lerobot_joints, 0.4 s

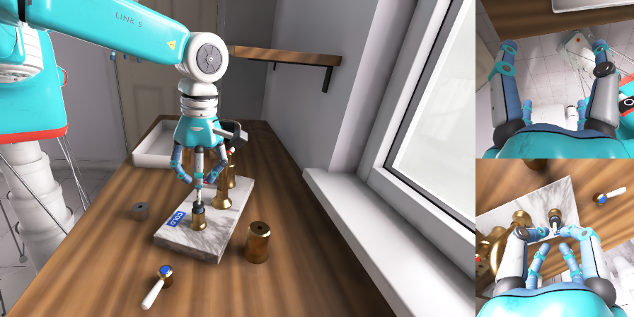R joints 86 124 -102 102 106 -74 -155, 260 -646 146, 0 -1 -100, -83 56 -1, 26, tips 0 -20 123, 19 0 123, 0 19 123, -20 0 123. L joints 108 42 -70 95 -68 98 -11, 412 74 298, 0 0 -100, 0 -100 0, 126, tips 0 73 123, 73 0 123, 0 -73 123, -73 0 123. Torso joints 403. Base. Camera 46 -966 379, 63 64 -44, 74 -67 9
{"right_j1.pos": 86.3, "right_j2.pos": 124.3, "right_j3.pos": -102.1, "right_j4.pos": 101.8, "right_j5.pos": 105.5, "right_j6.pos": -74.2, "right_j7.pos": -155.5, "right_grip.pos": 21, "right_thumb_x.pos": 0.0, "right_thumb_y.pos": -20.3, "right_thumb_z.pos": 123.0, "right_index_x.pos": 19.5, "right_index_y.pos": 0.0, "right_index_z.pos": 122.6, "right_middle_x.pos": 0.0, "right_middle_y.pos": 18.9, "right_middle_z.pos": 122.6, "right_ring_x.pos": -19.7, "right_ring_y.pos": 0.0, "right_ring_z.pos": 122.5, "left_j1.pos": 108.2, "left_j2.pos": 42.2, "left_j3.pos": -69.9, "left_j4.pos": 95.3, "left_j5.pos": -67.7, "left_j6.pos": 97.7, "left_j7.pos": -11.4, "left_grip.pos": 100, "left_thumb_x.pos": 0.0, "left_thumb_y.pos": 72.7, "left_thumb_z.pos": 123.1, "left_index_x.pos": 72.8, "left_index_y.pos": 0.0, "left_index_z.pos": 123.1, "left_middle_x.pos": 0.0, "left_middle_y.pos": -72.8, "left_middle_z.pos": 123.1, "left_ring_x.pos": -72.8, "left_ring_y.pos": 0.0, "left_ring_z.pos": 123.1, "t1.pos": 403.4, "forward.pos": 0.0, "left.pos": 0.0, "turn_left.pos": 0.0}

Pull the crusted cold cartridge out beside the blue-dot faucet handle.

{"right_j1.pos": 85.9, "right_j2.pos": 124.1, "right_j3.pos": -102.7, "right_j4.pos": 101.9, "right_j5.pos": 105.4, "right_j6.pos": -73.0, "right_j7.pos": -155.3, "right_grip.pos": 22, "right_thumb_x.pos": 0.0, "right_thumb_y.pos": -20.9, "right_thumb_z.pos": 123.3, "right_index_x.pos": 20.7, "right_index_y.pos": 0.0, "right_index_z.pos": 123.0, "right_middle_x.pos": 0.0, "right_middle_y.pos": 20.3, "right_middle_z.pos": 123.0, "right_ring_x.pos": -21.1, "right_ring_y.pos": 0.0, "right_ring_z.pos": 122.9, "left_j1.pos": 108.2, "left_j2.pos": 42.2, "left_j3.pos": -69.9, "left_j4.pos": 95.3, "left_j5.pos": -67.7, "left_j6.pos": 97.7, "left_j7.pos": -11.4, "left_grip.pos": 100, "left_thumb_x.pos": 0.0, "left_thumb_y.pos": 72.7, "left_thumb_z.pos": 123.1, "left_index_x.pos": 72.8, "left_index_y.pos": 0.0, "left_index_z.pos": 123.1, "left_middle_x.pos": 0.0, "left_middle_y.pos": -72.8, "left_middle_z.pos": 123.1, "left_ring_x.pos": -72.8, "left_ring_y.pos": 0.0, "left_ring_z.pos": 123.1, "t1.pos": 403.4, "forward.pos": 0.0, "left.pos": 0.0, "turn_left.pos": 0.0}
